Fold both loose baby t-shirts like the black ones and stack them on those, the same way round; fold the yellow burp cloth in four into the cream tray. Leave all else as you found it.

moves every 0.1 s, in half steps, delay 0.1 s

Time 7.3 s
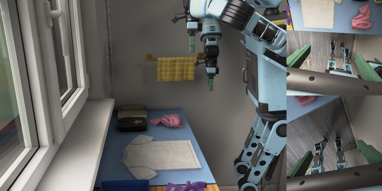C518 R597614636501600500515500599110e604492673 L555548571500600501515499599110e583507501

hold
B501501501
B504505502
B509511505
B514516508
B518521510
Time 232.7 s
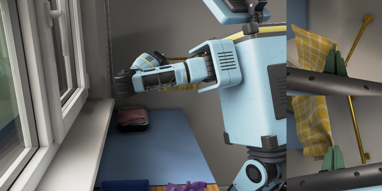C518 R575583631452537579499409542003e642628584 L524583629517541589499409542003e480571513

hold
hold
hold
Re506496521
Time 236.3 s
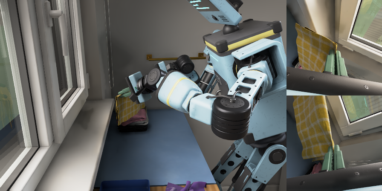C518 R495583555408537493462409518003e564627595 L474583508428541556462409518003e559571416

hold
hold
hold
hold
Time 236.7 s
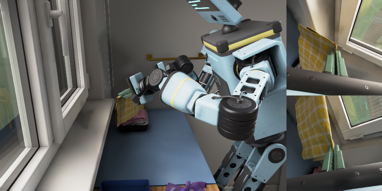C518 R494583553408537491462409518003e563627595 L474583506427541555462409517003e560571416

hold
hold
hold
hold
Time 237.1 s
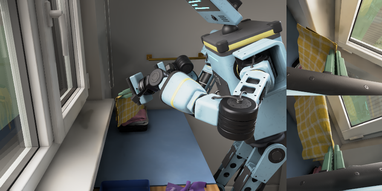C518 R494583553408537491462409517003e563627595 L474583506427541555462409517003e560571416

hold
hold
hold
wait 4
Re489496511
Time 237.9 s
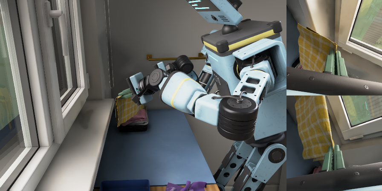C518 R494583553408537491462409517003e563627595 L474583506427541555462409517003e560571416

Re464488535
Re444476556
Re439468560
Re441462559
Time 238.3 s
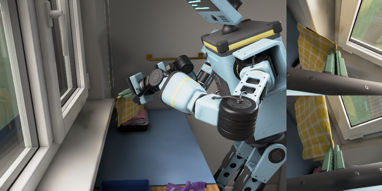C518 R495583553408537491462409517003e553623605 L474583506427541555462409517003e560571416

R500500500e444456556
Re446452550
Re449448547
Re452446544
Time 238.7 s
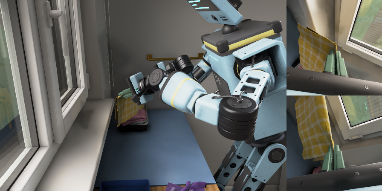C518 R495583553408537491462409517003e541612616 L474583506427541555462409517003e560571416

Re455442540
Re459438537
Re461434532
Re464434529
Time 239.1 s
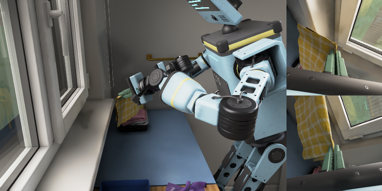C518 R495583553408537491462409517003e532599624 L474583506427541555462409517003e560571416

R498500501500500500500e467432525
Re470428522
Re475426518
Re478424515
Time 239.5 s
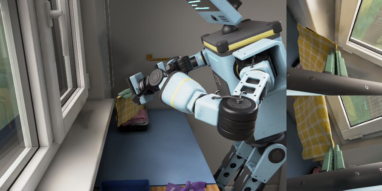C518 R494583553407537491462409517003e525583629 L474583506427541555462409517003e560571416

Re481424512
R500500500e484424508
R500498500e487420505
Re492420501
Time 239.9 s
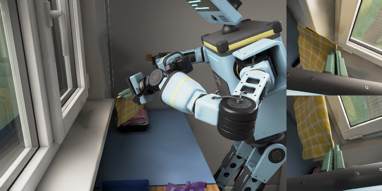C518 R494583553408537491462409517003e521566631 L474583506427541555462409517003e560571416

Re495420498
Re497418493
Re500418489
Re505416485
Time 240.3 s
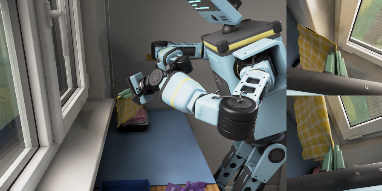C518 R494583553408537491462409517003e521548630 L474583506427541555462409517003e560571416

Re510416481
Re514420475
R500498500e518420474
Re522424468
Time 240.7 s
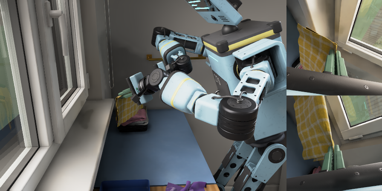C518 R495583553408537491462409517003e524530625 L474583506427541555462409517003e560571416

R504510505499504498500e515450471 L500510506499502498500
R508524510499508496500e501490480 L499526515497506497500
R515546518498514490500e488528485 L499548526495510493500
R520556524496520489500e484540485 L496554536495512491500
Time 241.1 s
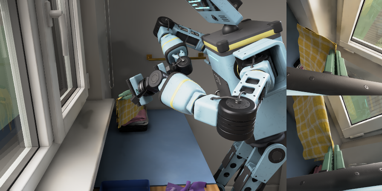C518 R496587555408539495460410520003e524526620 L474587509430543556461410520003e558572418

R524564529498522488500e483546483 L499562543494514489500
R527562531498522488500e484548487 L501562547492516490500
R527554531498522488500e488544492 L500554549492516490500
R527550531495522487500e493532492 L498548550492516490500
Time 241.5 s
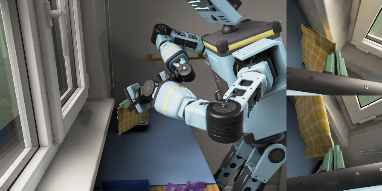C518 R501600561413548509456415529003e521536617 L474600518440551561457415529003e550576424

R527544532492524486500e496512495 L499542554489516489500
R529540536490524485500e499500498 L502540557487516488500
R530530540486522486500e503490507 L504530561483516489500
R533528543484522487500e500502523 L508528566481518488500
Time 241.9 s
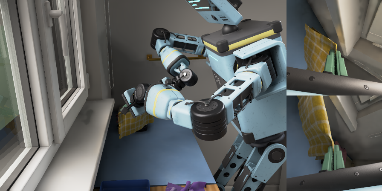C518 R507609569421557520454422542003e521537617 L473609530452561563454421542003e540578434

R534526545484522485500e500516540 L509524569481518488500
R536524544484522485500 L511524573481518488500
R535522542484522485500 L510522571481518490500
R532524539484522485500 L509524569481518488500
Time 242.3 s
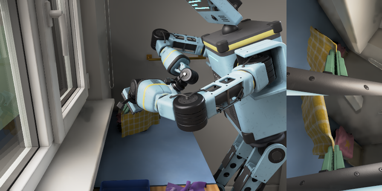C518 R515615579431568525455433559003e521542626 L475615546467574559455433559003e530576449

R529526532484522485500 L507524564481518488500
R526528524484522485500 L506526560481518490500
R521530516482522486500 L504530554477518491500
R516534509478520487500 L502532551474518493500
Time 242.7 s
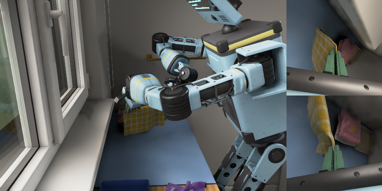C518 R521620585444579526459447574003e522548636 L477621560482584551459446574003e522574467

R514538508475520490500e511528541 L499536548474516495500
R513540506473520491500 L499540543474516495500
R511542502477518491500 L501540530474516495500
R511542500482514492500 L499540515480514497500
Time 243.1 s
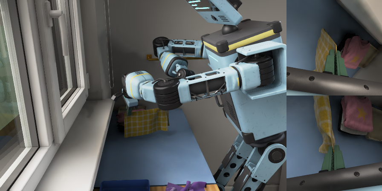C518 R524629586455587519468465588003e525555645 L477629570492593535468464588003e519573487

R512546487489510494500 L502546495489510498500
R514548469498504494500 L509550473
R515550454503502497500e480542435 L512550453503500501500
R514550441503502497500e481542422 L516552440
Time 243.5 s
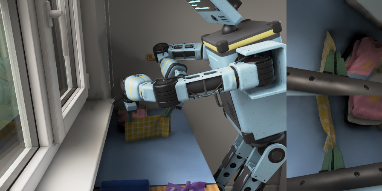C518 R527639582460590516472471592003e523564639 L478639568495596528473471592003e520577485

R515550439505502496500 L518550440504500500500
R517548442505500496500 L517548444504500500500
R516546447506500498500 L516548447504500500500
R515544449506502498500 L515546449505500502500
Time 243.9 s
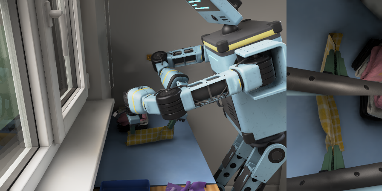C518 R531650569463590520472468591003e521575622 L482650555494595532473468591003e524583472

R517544449506502498500 L514544447505500502500
R516542447506502498500e510534430 L514542447507500502500
R513536455506500498500 L513536456
R511526466504500499500 L511526466503500501500
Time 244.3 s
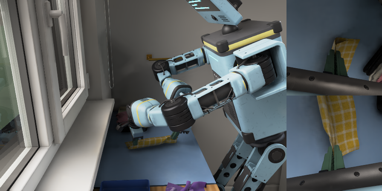C518 R534660558464590526473464589003e523582607 L485660543493593536473464589003e529588461

R506516483 L506514483
L502506493
R500500500500500500500
hold
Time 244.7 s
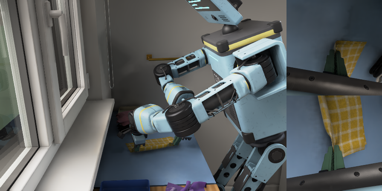C518 R535663555465590527473463589003e524584605 L486663540492593536473463589003e530589458

hold
R506500498 L506500498
R513502495 L514500497
R519502493 L519502495
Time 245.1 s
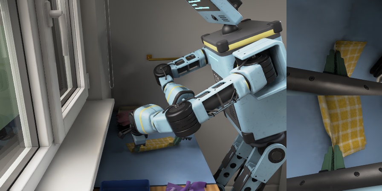C518 R536663554465590527473463589003e525585604 L487663539493593536473463589003e531589457

R521502492 L519502493
R519502493 L521502492502500499500
R519502493500500500513 L519504493502500499513
R513502495 L513504495
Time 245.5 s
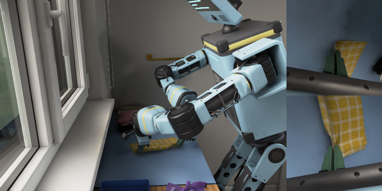C518 R541663552465590527473463589007e526587601 L492663538492593537473462589009e532589454

R506502498
L502500499
hold
hold
R504500488497502497500 L503500490
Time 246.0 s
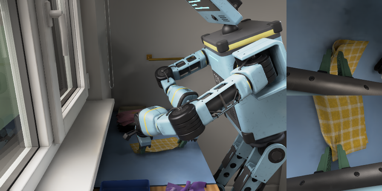C518 R541663552465590527473463589016e526587601 L493663537493593537473462589016e533589453

R507500478489506494500 L505500479
R509500473484508491500 L508500471
R507498474481508490503e497500514 L508498471500500500503
R506486481484498487500 L507486478
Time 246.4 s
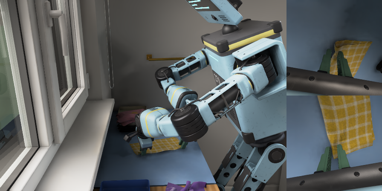C518 R543663547471594519476474594018e526588602 L494663532492593537473462589019e535589449

R503472490488486485503 L504472488
R499468498491480486500 L500466496499494498500
R496468501493476488500 L502468499499486498503
R491470505496474491500 L501470502499480498500
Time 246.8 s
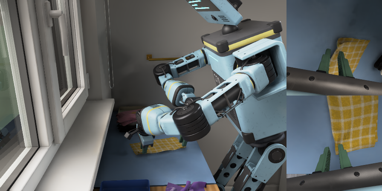C518 R543657546480598508461484591021e523583609 L495657530491593536468463587022e535586445

R483474511497474493503 L501474502500476496500
R476478516497474493500 L500478504500474496500
R473482519497474493500 L500482506500474496500e494490502
R473486519497478493500 L501486508500478496500
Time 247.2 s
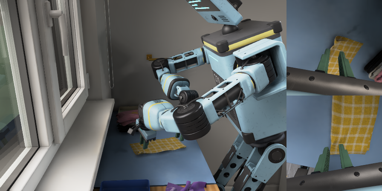C518 R538651549484599502443489581024e521577617 L495651531487593535451464579022e535584445

R480492514498484494500 L501490508501484497503
R488496509
R497498503500498500500 L500500500500498500500
hold
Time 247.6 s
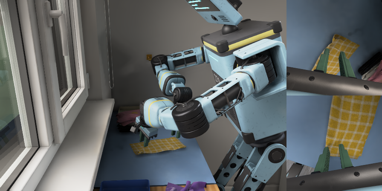C518 R536650551486599500436491577024e521575622 L495650532486593534445464575025e534584445

hold
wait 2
R493500503498494501500 L500500500501494497500
R482500509498486501503 L500500500500488496500
R472500515496478500500e501480530 L498500501502480495500
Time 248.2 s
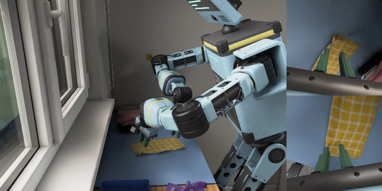C518 R534650551486599499434492575024e521574624 L495650532486593534442464573025e534584446

R464502518494472500500e502476538 L497500503504474494503
R461502517494470500500 L497502503506472493500
R459500516494470500500 L497502503506472493500
R459498516494470500500 L494502502503472492500
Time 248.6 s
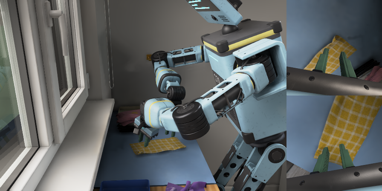C518 R527650555487599492420495559027e522569632 L494651533484593534428465560028e535586446

R458500514494470500503 L495502504503472492500
R457500512494468500500 L495502504506472493500
R459500511494468500500 L497504503506472493503
R457500510494470502500 L495504504503472492500
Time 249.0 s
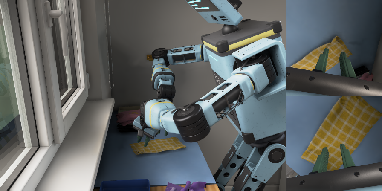C518 R517650558490598484408497539030e523566638 L493651533481592534415468541028e536588446

R456500508494470502500 L494502507503472492500
R455502506497472499500e499488503 L496504506505472490500
R456504504500472500503e497490493 L495506504504472488500
R456504502501472502500e496496491 L493506505504472488500
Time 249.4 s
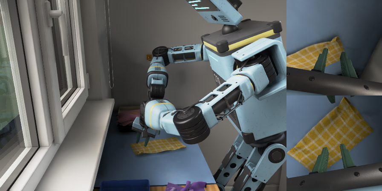C518 R508651559494598479402498518030e523565639 L492652535481593532406474521031e536590449

R454506503500474500500e496502489 L494504507504472488503
R454510503500474500500 L497508508505472485500
R451510501501474502500 L492508507505472485500
R453514501501474502500 L492512507503472486500
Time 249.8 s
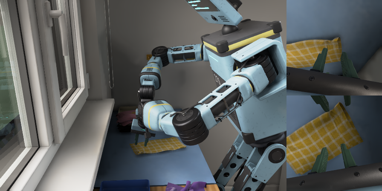C518 R497652560497598478400497498033e523566637 L491653536484593532401483498034e535593452

R451516501500472500500 L492514507504472488500
R449518500502474499500 L489516506506474487500
R452524499502476499500 L489518506505476485500
R460524496503480497500 L491522504504482488500
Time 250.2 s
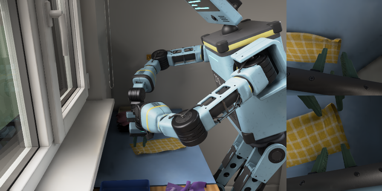C518 R486656560502598479402497478033e522572630 L489657537487594532403494478034e535596455

R468524495502486495500 L491520504503488490500
R483514496 L494512502
hold
hold
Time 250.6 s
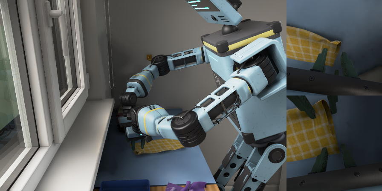C518 R481660559507598480405500470033e522575625 L487660538490594533405501470034e535597457

hold
R502508499501500497500 L502506499501498497500
R504514500502500495500 L502512499500498496500
R506516500502500495500 L502514499502500495500
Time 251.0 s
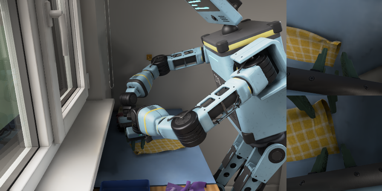C518 R481661559508598481405502470033e522576623 L488661538491594533405502469034e535598457

R504512500502500495500 L501512497502500495500
R504514500502500495500 L501512497502498495500
R504514499502500495500 L500512500500498496500
R504508499e500500489
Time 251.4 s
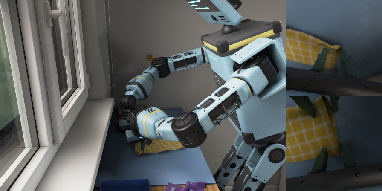C518 R482664559512598482405506470033e522579621 L488664537495594534405506469034e536599458

hold
hold
hold
hold
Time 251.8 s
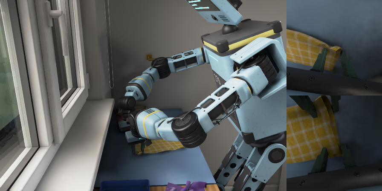C518 R483665559513598483405507470033e522578620 L488664537495594534405507469034e536599458

R500500500 L500500500
R500504500 L500504500
R500506500 L500506500
R500506500 L500506500
R500508500 L500506500
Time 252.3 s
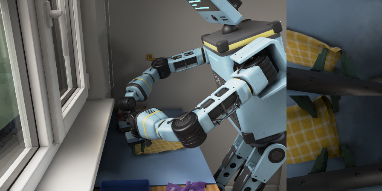C518 R483665559512598483405507470032e522578620 L488665538495594534405506469034e536599459

L500508500
R500506500500500500503 L500508500
L500508500
R500506500499500498496 L500508500501500497496
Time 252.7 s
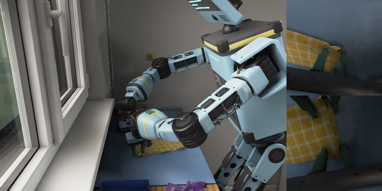C518 R483666559512598482405506470035e522579620 L488666538495594534405506469033e536599459

R503506501
R505506502502500499496 L505508502499502498494
L507506502
R505506502499500498495 L510506503499500498495
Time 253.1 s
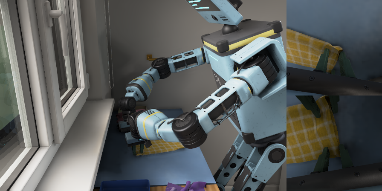C518 R483666559512598483405506470025e522578620 L488666538495594534405506469024e536599459

R508506503 L507506502
R506506504500500500496 L506506500500500500496
R505506502 L506506500
R505506502502500499495 L504508500499500498496
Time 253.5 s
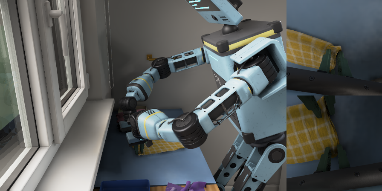C518 R484666559512598482405506470017e522578622 L489666538495594535405506469016e536600458

R506506504 L506508500
R506506504501498497497 L506506500500500500496
R505506502 L506506500
R505506502500500500497 L506508500499500498497
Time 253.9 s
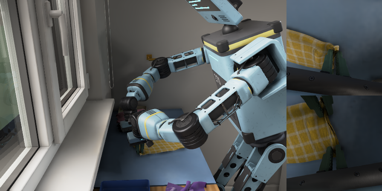C518 R485666559513598483405507469009e522578622 L490666538495593535405507469009e536600458

R505506502 L506508500
R506508504 L506508500
R506506504 L506506500
R506506504 L506508500
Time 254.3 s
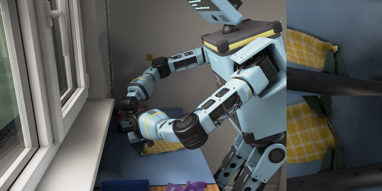C518 R485666559512598482405506469006e522578623 L491666539496593535405507469006e537600458

R504508505502500499490 L504508499498500501490
hold
R501508504
hold
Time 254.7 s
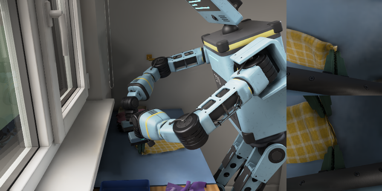C518 R486665559512598482405506469004e522578623 L491666539495594535405506469003e537600458

hold
Re503512503
R503508503e510530509
Re514542510
Re517546506
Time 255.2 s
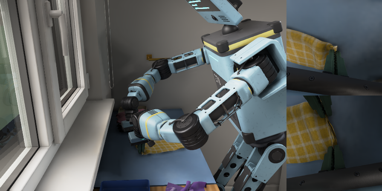C518 R486665559512598482405506469004e524583625 L491666539495594535405506469003e537600458

Re519546504
Re520546501
Re521546498
Re522546496
